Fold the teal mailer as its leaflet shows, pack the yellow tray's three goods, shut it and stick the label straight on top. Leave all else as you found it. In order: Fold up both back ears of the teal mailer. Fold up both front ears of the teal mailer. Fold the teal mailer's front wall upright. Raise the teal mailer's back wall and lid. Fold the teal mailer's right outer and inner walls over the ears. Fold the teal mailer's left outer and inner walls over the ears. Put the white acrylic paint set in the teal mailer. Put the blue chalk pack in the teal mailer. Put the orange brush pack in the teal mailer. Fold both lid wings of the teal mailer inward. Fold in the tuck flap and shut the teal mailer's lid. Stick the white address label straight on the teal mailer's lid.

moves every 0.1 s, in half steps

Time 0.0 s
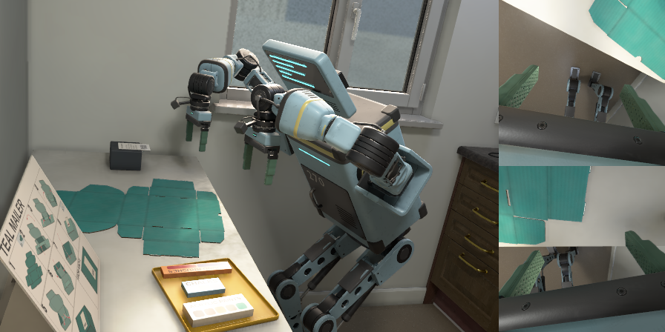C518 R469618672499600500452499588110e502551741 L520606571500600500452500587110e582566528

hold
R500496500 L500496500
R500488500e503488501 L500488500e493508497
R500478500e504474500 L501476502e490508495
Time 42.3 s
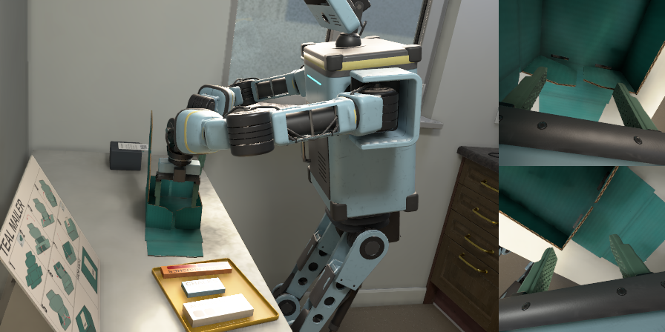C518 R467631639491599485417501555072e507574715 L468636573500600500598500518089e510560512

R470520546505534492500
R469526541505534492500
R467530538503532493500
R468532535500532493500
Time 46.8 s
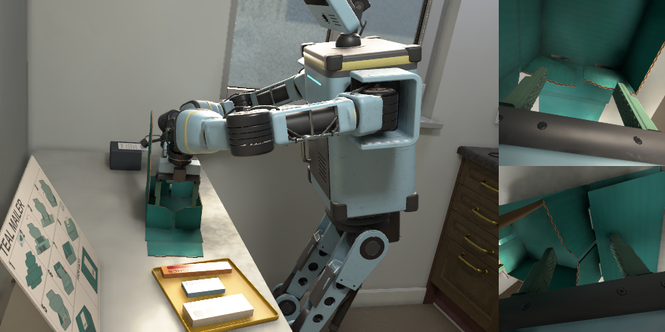C518 R453644631510585449484552584072e508586706 L468636573500600500598500518089e510560512

R494460547503500501500
R490468573
R489502579
R494540549502500499500
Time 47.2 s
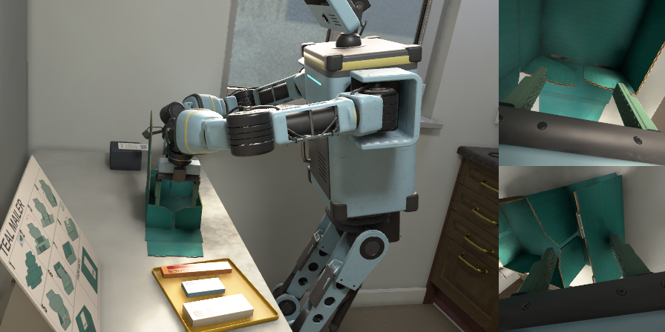C518 R452639645509586450484551584072e511583714 L468636573500600500598500518089e510560512

R496558512503500501500
R498544497
R499516498
hold
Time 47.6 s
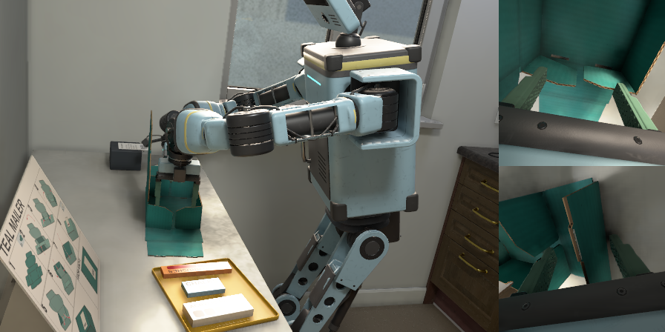C518 R452647646509586451484550585072e511586712 L468636573500600500598500518089e510560512

R498502501
R499502498
R501502490
R502502482e494496494
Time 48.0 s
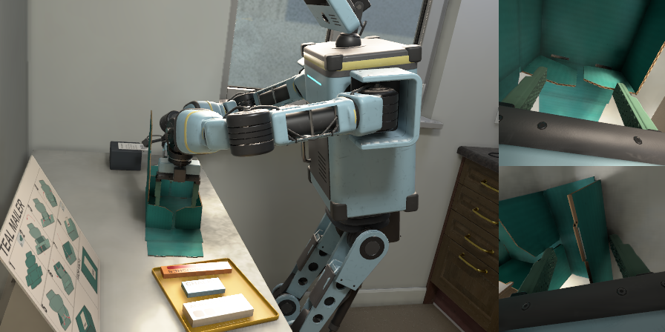C518 R452647645509587451484550585072e511586712 L468636573500600500598500518089e510560512

R502494484
R503482486
R504468483
R504458481
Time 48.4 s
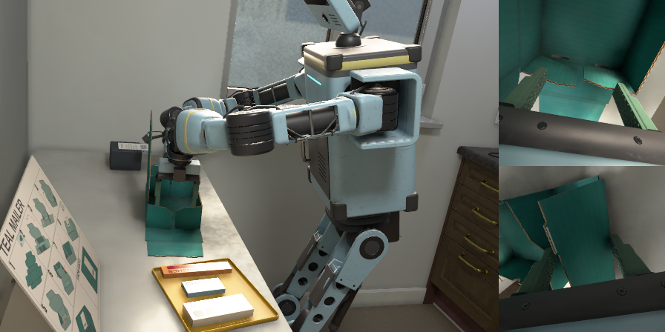C518 R452642644508587452484549586072e510584713 L468636573500600499598500518089e510560513

R506454472
R504460473
R498488501499500498500
R492522529
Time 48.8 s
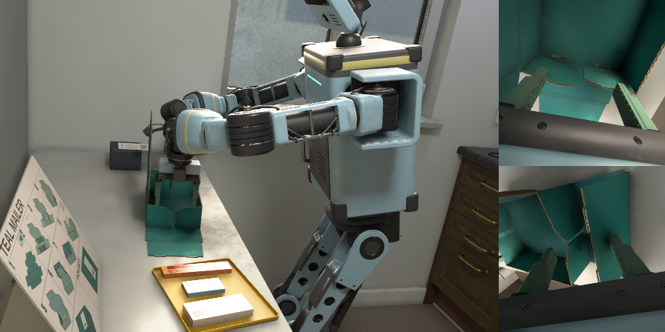C518 R453637642509587451484550585072e509582713 L468636573500600500598500518089e510560513

R491550534
R493558519498500501500
R499542491495504508500
R502514470494510516526
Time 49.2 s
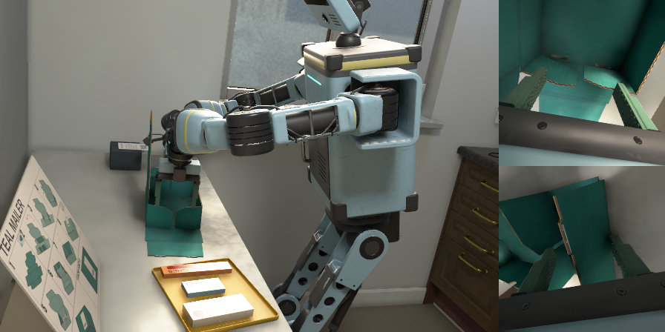C518 R452646645504586450484550585072e512586713 L468636573500600500598500518089e510560513

R505480463490514521500
R506454458485518524500e526496536
R504442455480520525500e526494536
R505444456479520523500
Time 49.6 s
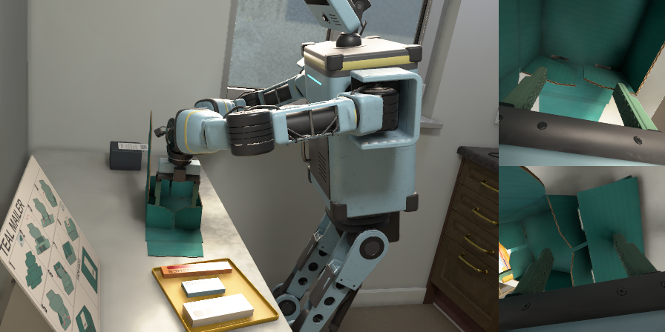C518 R453636636481579442485556581088e517585720 L468636573500600500598500518089e510560513

R504454459479518523500
R504462462479518523500
R503474465481520522500
R503482467481520519488
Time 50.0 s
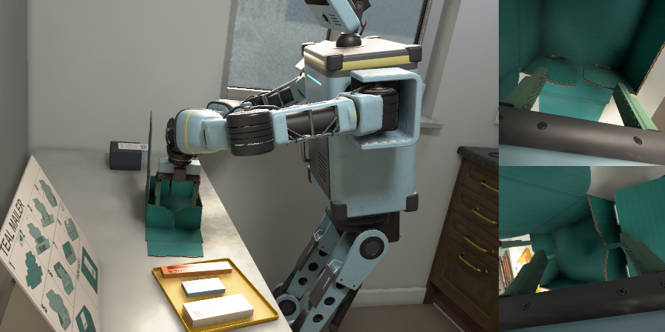C518 R454629628460565436486565575098e523589723 L468636573500600500598500518089e510560513

R501494480488512510500
R499506498495504503462
R495514508
R495520510
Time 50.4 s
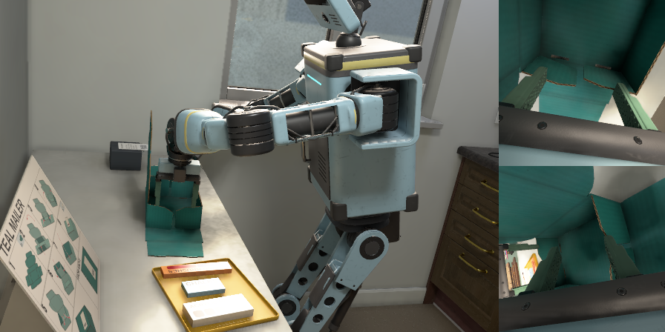C518 R454630627455561435486567573058e526592723 L468636573500600500598500518089e510560513

R497514507
hold
R498502501
hold
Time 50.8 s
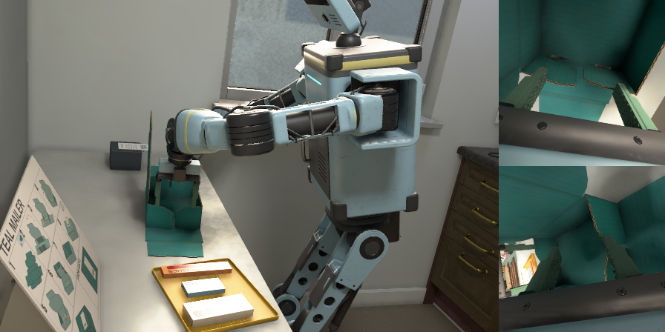C518 R454631628455561435486567573058e526592723 L468636573500600500598500518089e510560513

R497498502503498498500
R493482512513494491500
R492466524524490485500
R492468539529488482500
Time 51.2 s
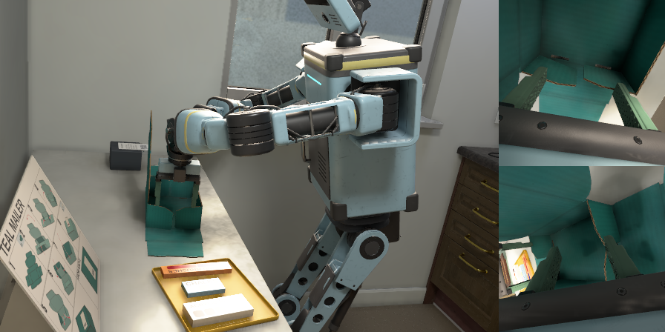C518 R453626632463572441487559580058e522587724 L468636573500600500598500518089e510560513

R490482551530488480500
R488496563530488480500
R490506569530486480500
R490514566529486479500
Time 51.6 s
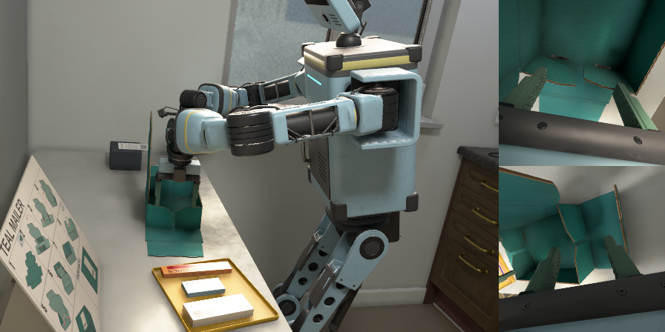C518 R451625646481588456487542590058e516578724 L468636573500600500598500518089e510560513

R491526556527488480500
R496556524527490483500
R500584496527490483500e465514446
R501598480527490483500
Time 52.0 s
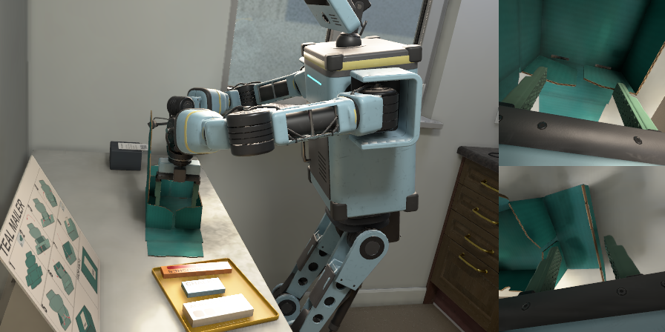C518 R451639650497597474484525595058e510578717 L468636573500600500598500518089e510560513

R503594479525490487500
R504572483522494493500
R501544487516498499500
R502520484
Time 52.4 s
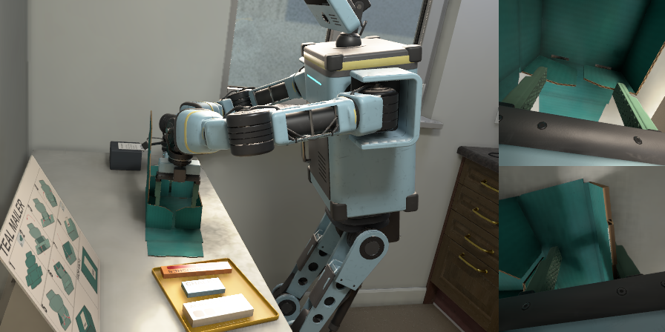C518 R452651647503599487481513597058e505583705 L468636573500600500598500518089e510560513

R504506481
R502502482
R501498487
R500490488492500498500
